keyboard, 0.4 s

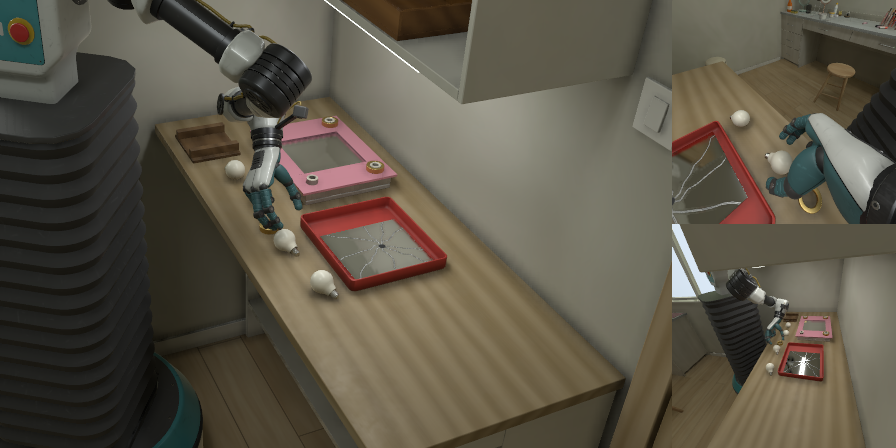R -46 954 1468, 50 84 -23, -53 8 -84, 61, tips 15 9 124, 24 85 126, 6 85 126, -10 40 66, -22 40 59. Base. Camera 1033, 3 55 83, 100 -6 0

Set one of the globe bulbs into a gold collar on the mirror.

> a3 f27 s6 e1 x1
